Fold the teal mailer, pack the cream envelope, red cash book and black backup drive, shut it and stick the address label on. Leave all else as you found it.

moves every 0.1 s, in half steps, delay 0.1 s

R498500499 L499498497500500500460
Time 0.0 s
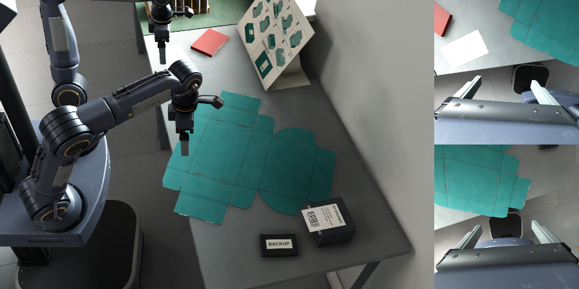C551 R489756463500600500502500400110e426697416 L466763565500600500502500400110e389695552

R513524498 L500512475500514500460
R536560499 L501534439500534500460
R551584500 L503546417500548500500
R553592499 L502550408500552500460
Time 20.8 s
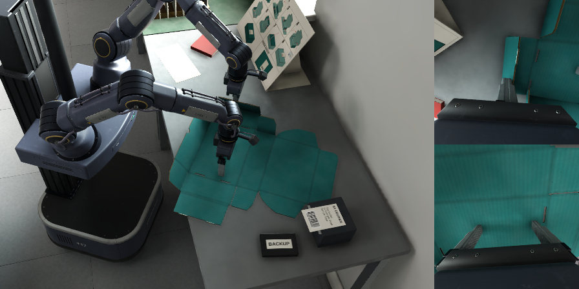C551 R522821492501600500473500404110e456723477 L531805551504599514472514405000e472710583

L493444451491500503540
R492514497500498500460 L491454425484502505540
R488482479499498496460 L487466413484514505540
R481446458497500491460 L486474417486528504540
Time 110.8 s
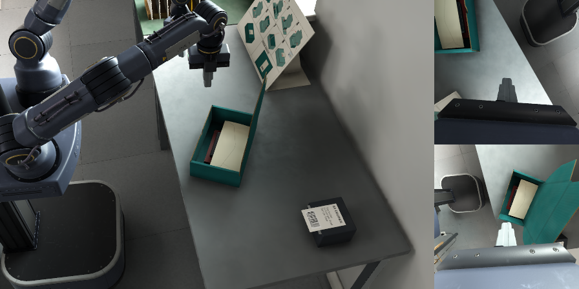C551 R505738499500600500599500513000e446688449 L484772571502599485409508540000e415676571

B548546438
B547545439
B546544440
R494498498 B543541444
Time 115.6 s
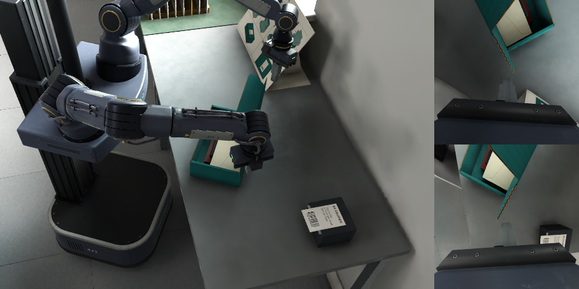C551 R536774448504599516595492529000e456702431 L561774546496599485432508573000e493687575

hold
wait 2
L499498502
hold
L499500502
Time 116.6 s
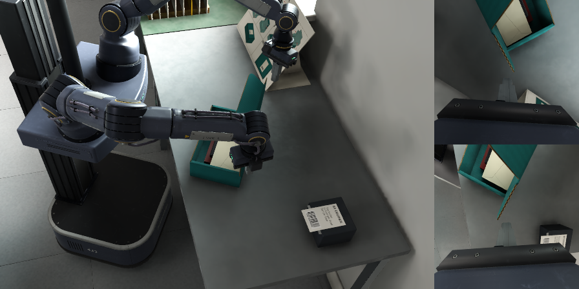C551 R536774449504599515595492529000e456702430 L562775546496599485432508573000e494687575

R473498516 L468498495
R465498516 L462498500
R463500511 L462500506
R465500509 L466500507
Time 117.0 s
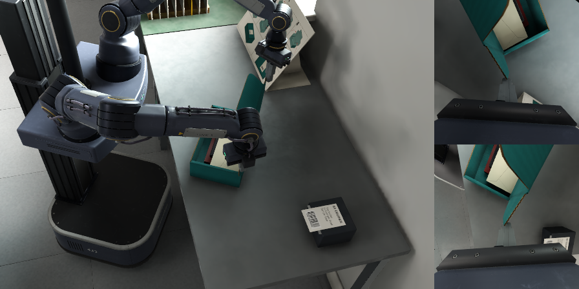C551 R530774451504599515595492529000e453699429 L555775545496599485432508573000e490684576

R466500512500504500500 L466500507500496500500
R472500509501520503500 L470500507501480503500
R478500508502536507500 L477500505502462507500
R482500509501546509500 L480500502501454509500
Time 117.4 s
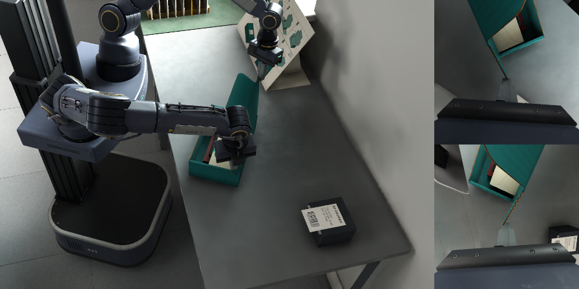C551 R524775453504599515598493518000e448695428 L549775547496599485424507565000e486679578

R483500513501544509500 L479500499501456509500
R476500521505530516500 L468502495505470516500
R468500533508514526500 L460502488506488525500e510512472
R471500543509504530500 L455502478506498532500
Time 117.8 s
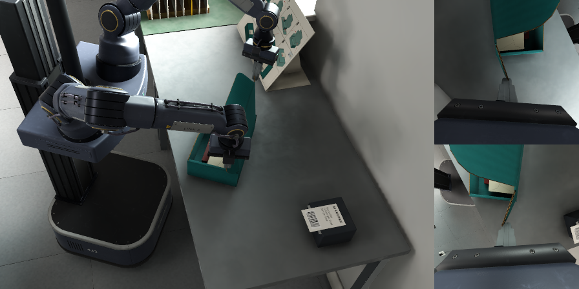C551 R519775455498599516600504492000e447692430 L544775548490599487409496542000e484678576

R478502547510500533500 L457502471507500534500
R488502549512500534500 L466500463507500536500
R500500551512500534500 L475500456507500536500
R507498549508498528500 L482498454505500529500
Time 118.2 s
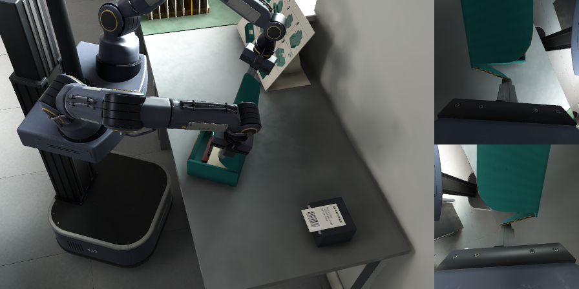C551 R516776464474594523596528492000e455697434 L536776541466594493413472540000e489683569

R510500546506498521500 L486500455504502520500
R507512530502500507500 L492512472502502507500
R499526515500500494500 L494528487497500495500
R484536511496500475500 L480536497491500476500
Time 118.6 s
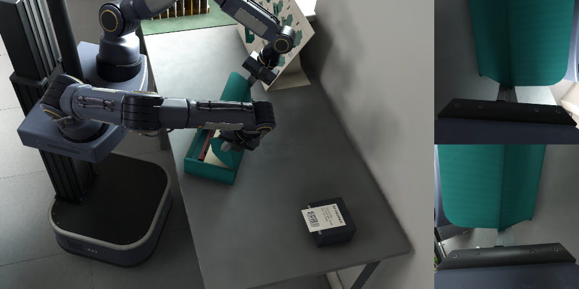C551 R517777471464590525592539493000e465704439 L535777535456590497417461540000e494691563

R468540513492500461500 L463540502487500462500
R459536514488500454500e430444470 L454538506487500456500
R459536514489498456500 L456538504487502456500
R459536514493498466500 L458536505491502465500
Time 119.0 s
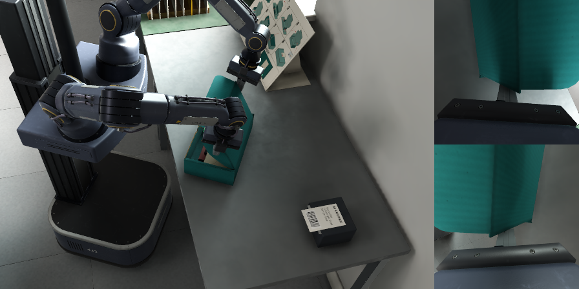C551 R511785473490598518599512491000e454695434 L528785536482598489410488541000e485680568

R459536516497498478500 L456534506492502478500
R459534516499500489500 L456534506497502491500
R457534515 L455534508
R457538515 L455538508
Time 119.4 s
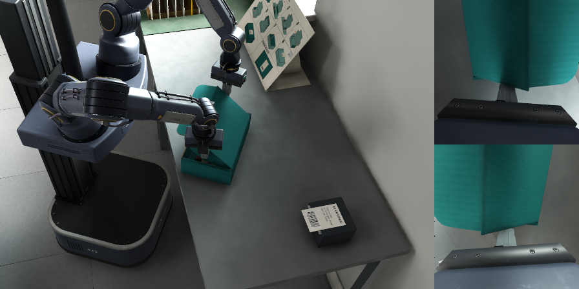C551 R502793475504599515599498490000e446689433 L519793538496599485409502542000e479674572

R461538514 L461536508e508506490
R475524511 L475524504
hold
hold
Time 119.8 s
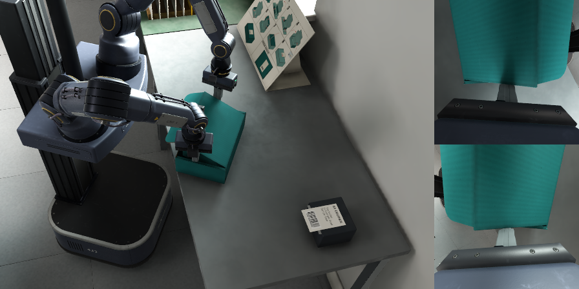C551 R496799477504599515599498490000e447689434 L513799540496599485409502542000e480675570

hold
R520488473496504494500
R544478445491508490500
R570480450491510490500
R586488470491512490500
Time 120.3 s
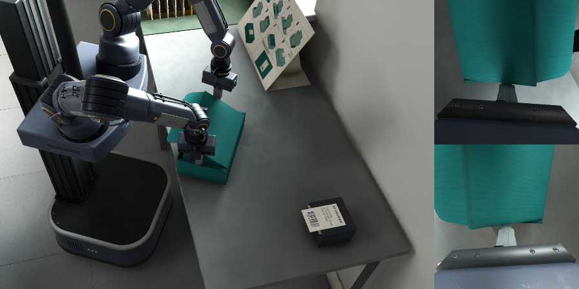C551 R500797472507599511599494487000e445688434 L513799540495599485409502542000e480675570

R590498501488512492500
R588508527486512491500
R581516553487512489500
R567522569489512490500 L497496503501498498500
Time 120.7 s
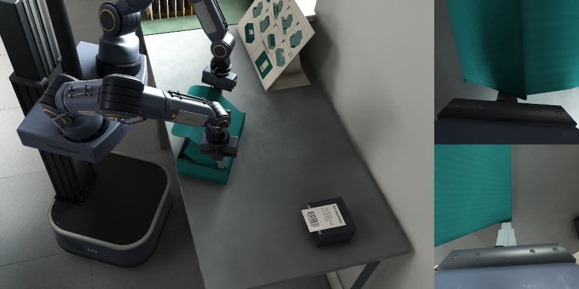C551 R520797470514599502597487479000e456691440 L513799540495599485409502542000e480675570

R554528577492510491500e562532567 L479470518503494491500
R545534585494506494500 L459444533506488483500
R531538584 L443434531506486481500
R519542580499500497500 L435436523506486481500
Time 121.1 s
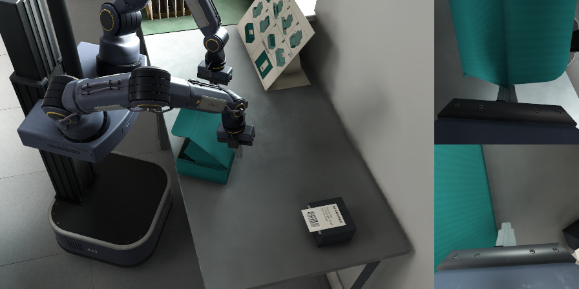C551 R533803486519598495594480473000e469698455 L509793543503599487408507538000e471668572

R506540551 L434440514508486482500
R494532519 L436446502508486484500
R492520504 L446464467506490489500e431482492
L462488432504496495500
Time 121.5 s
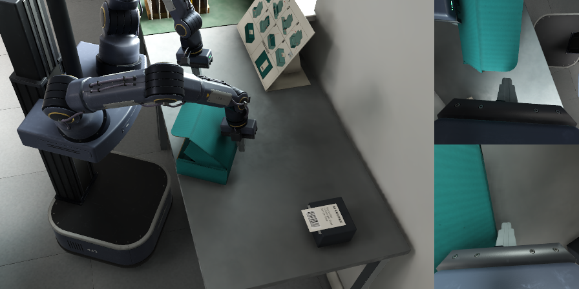C551 R535811498520598494594480473000e476704464 L495780546517598493406519528000e446659576

L474502413
L476504408
L474504407
L476504414
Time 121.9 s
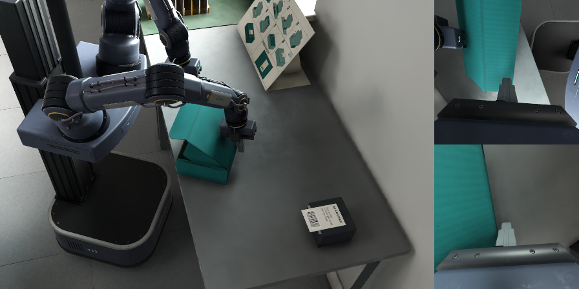C551 R535812498519598494594480473000e476704464 L488779529520598495406521527000e441659564

L485502444
hold
L498498499
hold
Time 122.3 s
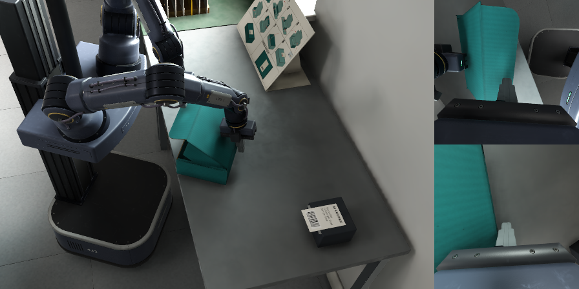C551 R535812498519598494594480473000e476704464 L485780517520598495406520527000e440661556

L498500499
R499502496501498498500 L502514494500498500500
R503502492501496498500 L504530489500496500500
R503504492499496497500 L510538489
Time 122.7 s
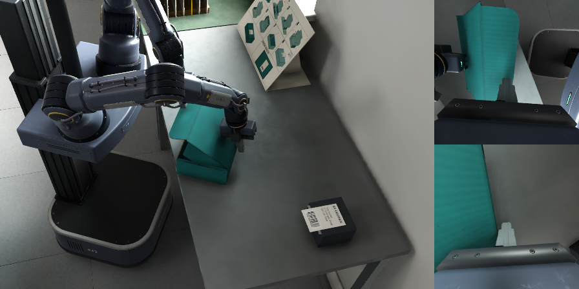C551 R535812498519598495594480474000e476704464 L485781517520598495406520526000e440661554

L515538492498498499500
L523534493
R499498502501500498500 L528530492
R500500500 L525524494
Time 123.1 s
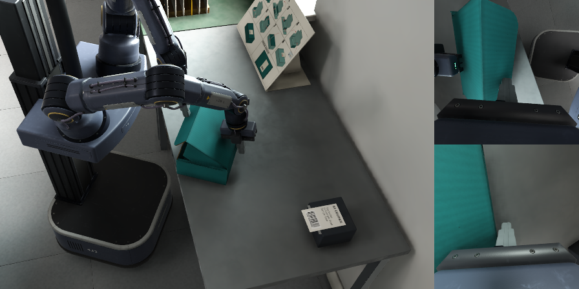C551 R535813497520598495595480475000e476705463 L488789515520598495405520525000e446666547

R500504500499500497500 L518520496
R500506500499500496500 L509522499
R500508500499500496500 L503524499
R500510500 L497524501
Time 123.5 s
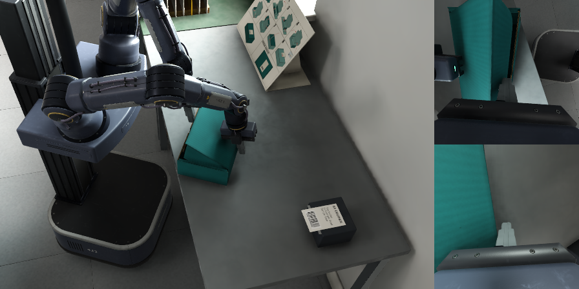C551 R536813497521598495594478475000e477705464 L492794514519598495405520525000e451669543

R500510500499500496500 L495524503
R500508500 L493524502
R500508500499500496500 L493524502
R500506500 L496514501
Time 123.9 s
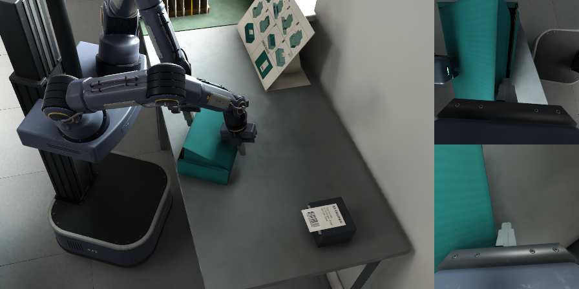C551 R537815497524597494594476475000e477705465 L491800514520598494405520525000e453672539

L497506501
hold
hold
R503502499499500497500 L472484520503500505500
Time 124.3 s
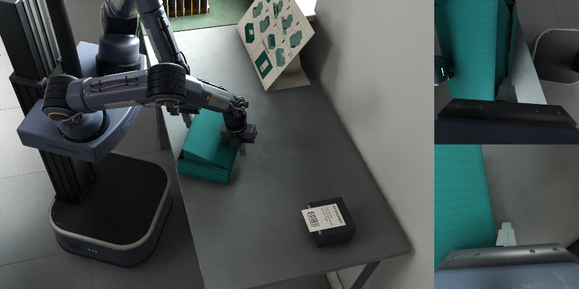C551 R537816497525597494594475475000e477705465 L490802514520598494405520525000e453673537

R507504498 L447470543503500509500
R507506498497500495500 L456462568502500511500e490462566
R507508498 L481460580504500514500e505464584
R507508498497500491500 L494460587504500514500
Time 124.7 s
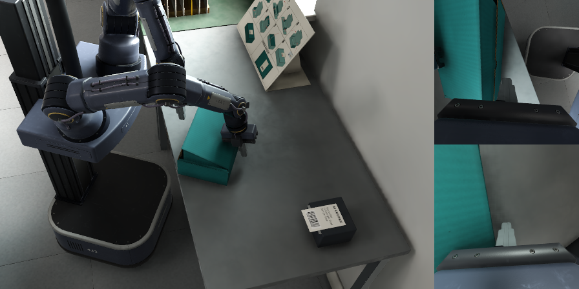C551 R538816496526596493593473476000e477706466 L483797522514599496404515525000e451667546

R509510497496500486500 L498460588504500514500
R509508497496500486500 L498458586504500514500
R509506497496500486500 L498460580504500512500
R509506497496500486500 L498476550504500508500
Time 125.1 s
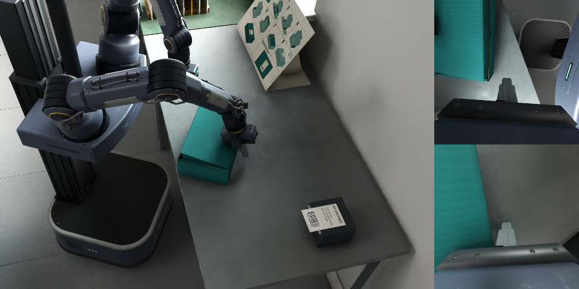C551 R539817496531595492592468476000e477705468 L483788541504600498403504525000e452661568

R509506497496500486500 L499492516
R508506496 L500498500502500501500
R505506497
R503508497 L498500499
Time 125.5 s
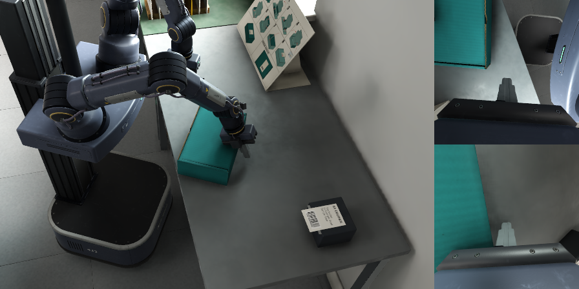C551 R541817496538592490589461477000e477703472 L483785547500600500403500525000e451660575

hold
hold
hold
R492460499e484470497
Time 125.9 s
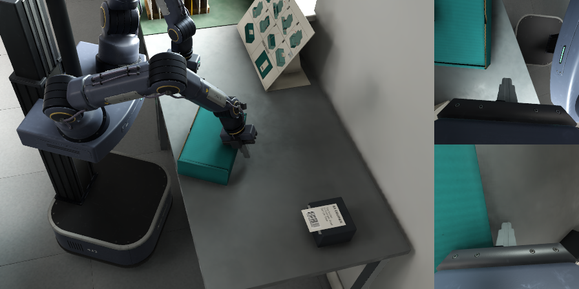C551 R541817496537592491589461477000e478703472 L483785547500600500403500525000e451660574

R478416501499502496540e463438485
R475396498506508496540e450428473
R477410488514516496540e453444459
R496440473526528498540
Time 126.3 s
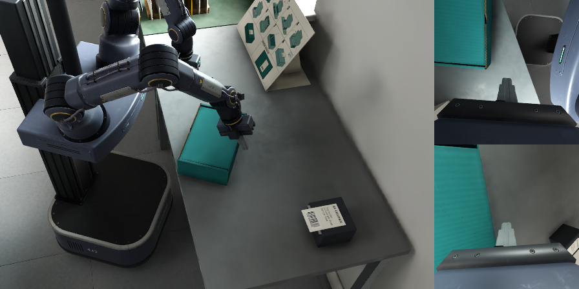C551 R537804496539592491588460474000e471693469 L483785547500600500403500525000e451660575

R514466458534536501540
R525486451535538501535
R527490450536540499500
R527492450538540500500
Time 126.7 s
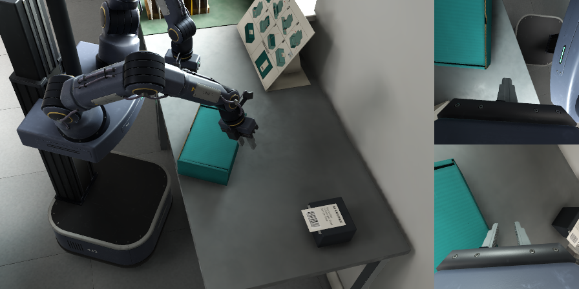C551 R539795488538592502578469445042e465690456 L483785547500600500403500525000e451659574

R527492452539540498500
R527494452537540498500
R527494450536540499500
R527494452536538499500
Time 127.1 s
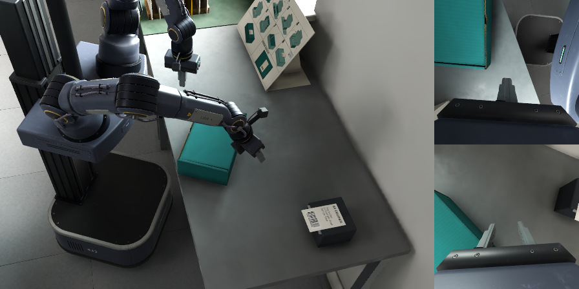C551 R546793477542589516556488418048e462696443 L483785547500600500403500525000e451659574

R527492452538540500500
R527492452538540500500
R529494451537540498500
R529494451537540498500
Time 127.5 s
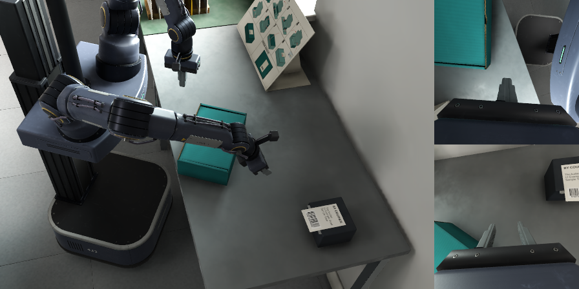C551 R552792466548584527529513405048e458703432 L483785547500600500403500525000e451659574

R526492454536538499500
R527492452538538500500
R529492453538540500500
R529492453536540499500
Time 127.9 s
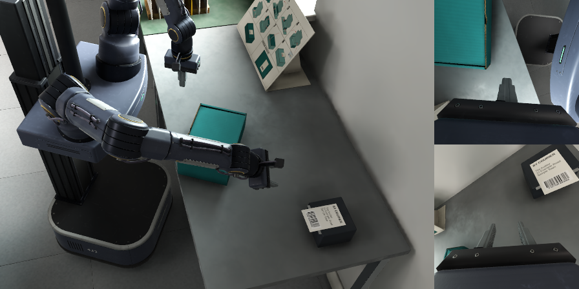C551 R558791456557575533501540408048e455712424 L483785547500600500403500525000e451659574

R526492454534538499500
R526494454537540498500
R527494452539542498500
R527492452536540499500
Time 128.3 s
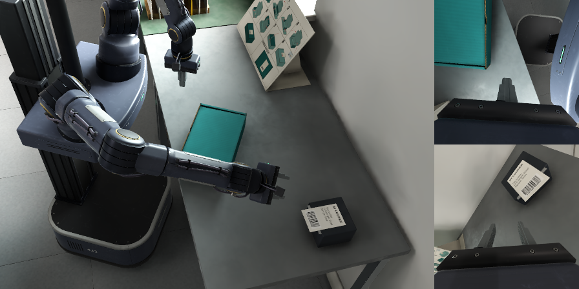C551 R564790445568565534476564427048e453719419 L483785547500600500403500525000e451659574

R529492453536540499500
R528492455536540499500
R528492455536538499500
R529490453536540499500
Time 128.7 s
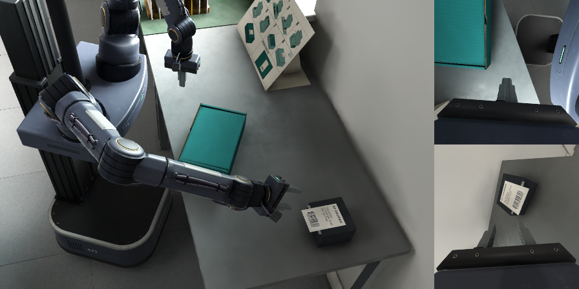C551 R571789434578556529458580457048e453724417 L483785547500600500403500525000e451659574

R525492456532536498500
R515494475520522498500
hold
hold
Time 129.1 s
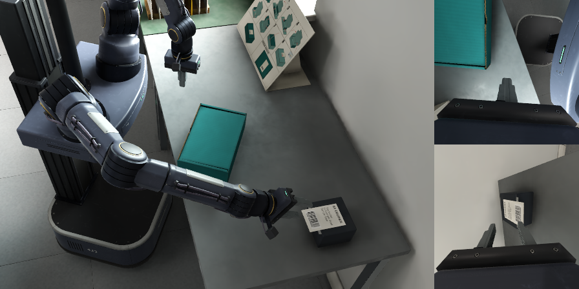C551 R576787425584550521451587488048e454728418 L483785547500600500403500525000e451659574

R497496501
R500502500
R504526499
R513552500
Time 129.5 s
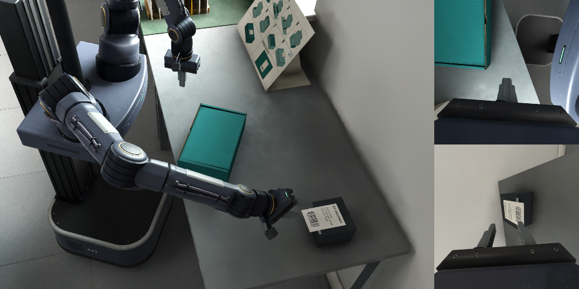C551 R576788425584550521452587488048e454728418 L483785547500600500403500525000e451659574

R527558503500502500500
R539548509
R534530511
R520514509
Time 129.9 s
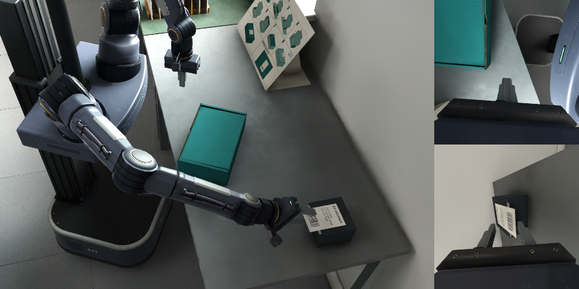C551 R582799425584550520451587489048e460739422 L483785547500600500403500525000e451659574

R508504503
hold
hold
R497496501500500500460
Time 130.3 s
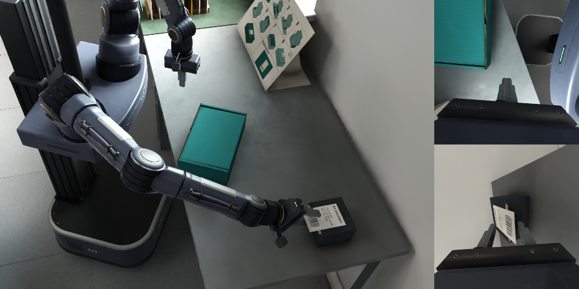C551 R585801426584550520451587489048e463742424 L483785547500600500403500525000e451659574

R497496501500500500460
R499498502500500500460
R499498502500500500460
R497498501500500500470
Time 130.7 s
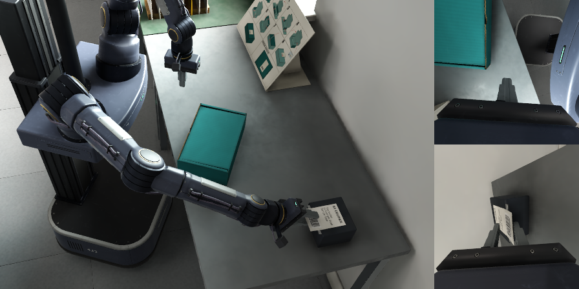C551 R585801426584550520451587489023e463742425 L483785547500600500403500525000e451659574

R497498501
hold
hold
hold
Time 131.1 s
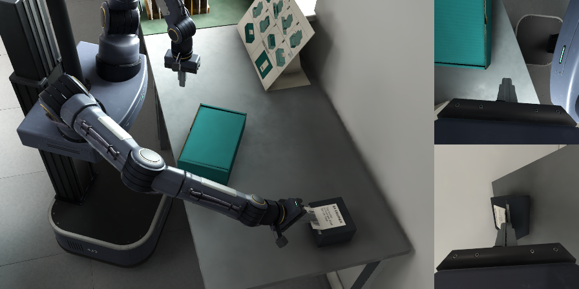C551 R585801426584550520451587489000e463742425 L483785547500600500403500525000e451659574

hold
R476464496 L535490478500498500518
R454428491 L572480457500496500500
R446408486 L582476450500496500500
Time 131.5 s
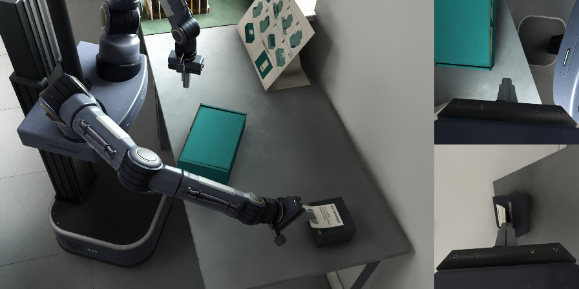C551 R582796425584550520452587489000e462740423 L488784544500600500403500524000e452660573

R448412497500500500500 L586478451499496497500e533520458
R447438531503504497500 L587478449499496497500
R446470566506510494500 L584478450
R446482585508512494500 L584478450499496497500
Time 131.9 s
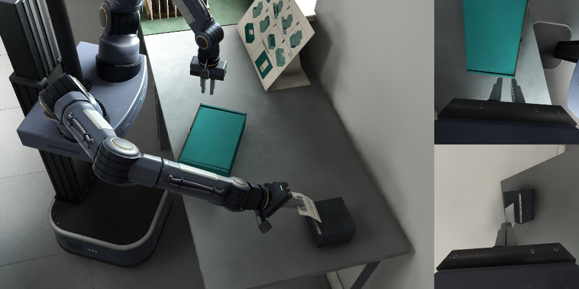C551 R571782428586548518453588491000e450722416 L507779532501600500402501522018e459664565

R445484589508514494500 L584478450
R445486587506516494500e489462507 L584478452501496498500
R443488588504516495500e501460517 L584478450501496498500
R445490589503514499500e511462525 L585478448498496499500
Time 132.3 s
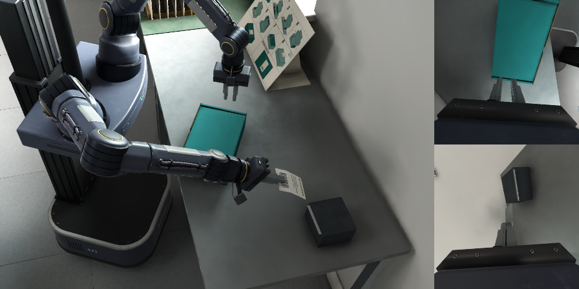C551 R559779447589543511456590501000e445713415 L525774521501600501402501519018e468670557

R446494585502514501500e518466529 L584478450498496499500
R445494587502514501500 L586478451499496497500
R443496586499514502500 L579480453499496497500
R444496585497514503500 L548486472
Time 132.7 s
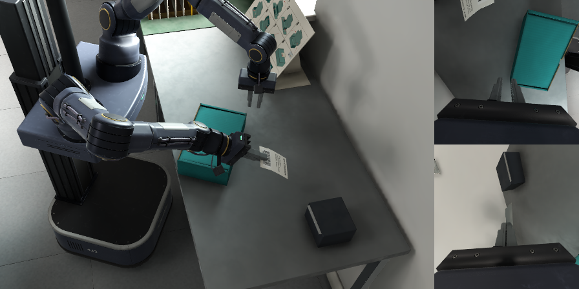C551 R547778466590543502457590507000e448705421 L544770509501600500401501516018e478681548

R446498585496512505500 L515494492
R445500589496510505500 L499496502499500497500
R445502587496510507500
R446502585493510508500
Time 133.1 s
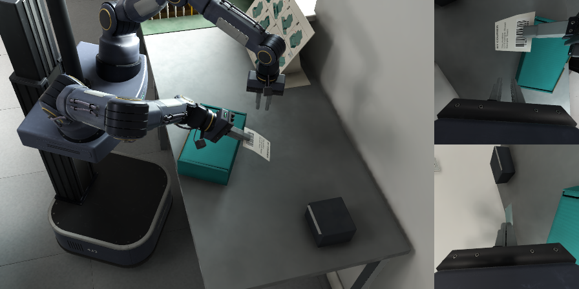C551 R536778484588546493454588509000e457701432 L548769507502600500401502515018e482686546

R450502580493508508500e550504565
R469502549494504504500
R487502519497502501500
hold
